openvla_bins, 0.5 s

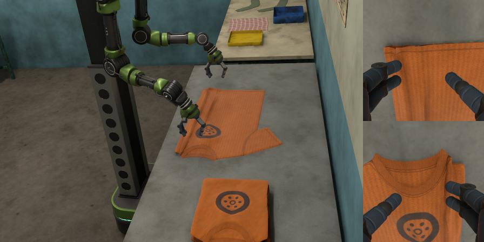R 52 55 1988, 11 85 52, -96 -4 27, 60, tips 0 -39 145, 12 38 147, -12 38 147. L 207 -271 2483, 11 85 52, 92 11 -37, 60, tips 0 39 146, 12 -38 147, -12 -38 146. Base. Camera 1202, -12 -85 -52

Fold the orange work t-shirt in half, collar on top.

130 128 127 128 128 128 120 128 128 128 128 128 128 128 128 128 130 128 127 128 128 128 120 128 128 128 128 128 128 128 128 128 128 128 128
